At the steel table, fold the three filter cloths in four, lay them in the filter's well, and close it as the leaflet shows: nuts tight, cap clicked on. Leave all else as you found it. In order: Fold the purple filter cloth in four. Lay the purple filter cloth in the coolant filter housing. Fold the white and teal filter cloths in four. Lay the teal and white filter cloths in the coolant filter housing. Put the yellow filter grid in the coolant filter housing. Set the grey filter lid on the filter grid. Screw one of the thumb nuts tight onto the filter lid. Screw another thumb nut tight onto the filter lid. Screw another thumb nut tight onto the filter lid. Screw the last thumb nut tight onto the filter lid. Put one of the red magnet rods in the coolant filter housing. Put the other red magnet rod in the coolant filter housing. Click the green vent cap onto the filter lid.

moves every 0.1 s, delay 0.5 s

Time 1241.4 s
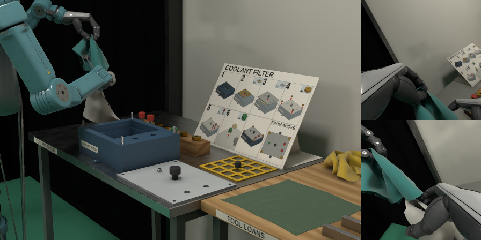C514 R418586728436534569573500568071t515504624i521590625m504591625e407576610 L417544734551585489420542458000t512461624i522449624m504446624e317558748

Rt500503500i500497500m500499500
Rt500511499i500492500m500496500
Rt500503500i500496500m500495500
Rt500502500i500496500m500495500
Rm500495500
Rt500504500i500497500m500499500
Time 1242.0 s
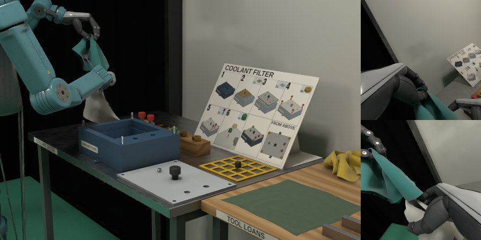C514 R418586728436534569573500568059t515511625i521584626m504586625e407576610 L417544734551585489420542458000t512461624i522449624m504446624e317558748

Rt501510499i500493499m500498499
Rt500503500i500495500m500496500
Rt500501500m500495500
hold
Rt500503500i500498500m500499500
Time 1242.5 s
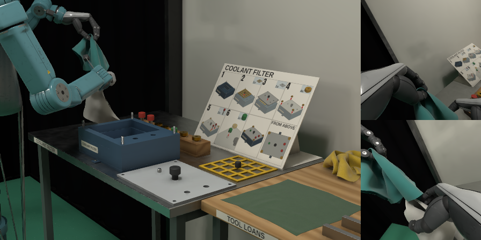C514 R418586728436534569573500568049t515515624i521579625m504580625e407576610 L417544734551585489420542458000t512461624i522449624m504446624e317558748

Rt501513497i500492498m500497499
Rt501521495i500487497m500495498
Rt502524493i499484496m500492498
Rt501518495i499487497m500492499
Rt501511497i500491498m500493499
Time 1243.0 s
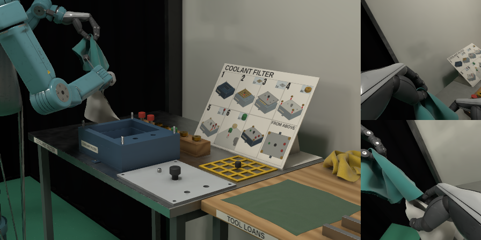C514 R418586728436534569573500568039t515520624i521573625m504576625e407576610 L417544734551585489420542458000t512461624i522449624m504446624e317558748

Rt498484505i501509503m500501502
Rm500499502
Rm500499502
Rt500503500i500498500m500499500
Rt502516496i499490497m500498498
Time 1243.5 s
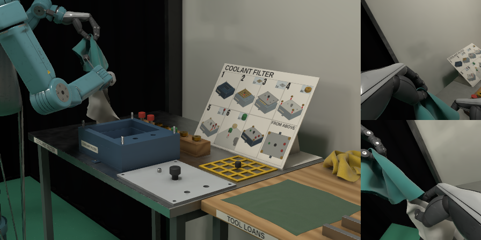C514 R418586728436534569573500568005t517543619i520559622m504567623e407576610 L417544734551585489420542458000t512461624i522449624m504446624e317558748

Rt502522493i499486496m500496498
Rt502519493i499488496m500495498
Rt501513495i500491497m500496499
Rt502513495i500490497m500496499
Rt502514494i500489496
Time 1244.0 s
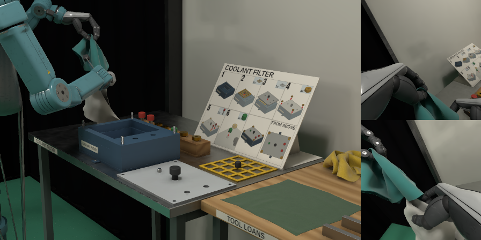C514 R418586728436534569573500568019t515531624i521565625m504565625e407576610 L417544734551585489420542458000t512461624i522449624m504446624e317558748

Rt502515494i499488496m500496499
Ri499487496m500496499
hold
Rt501516493i499486495m500495499
Rt502517493i499486495
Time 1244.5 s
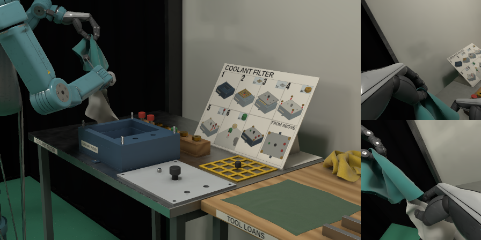C514 R418586728436534569573500568003t516543621i521559624m504561623e407576610 L417544734551585489420542458000t512461624i522449624m504446624e317558748

hold
Rt502518492i500485494m501495498
hold
hold
hold
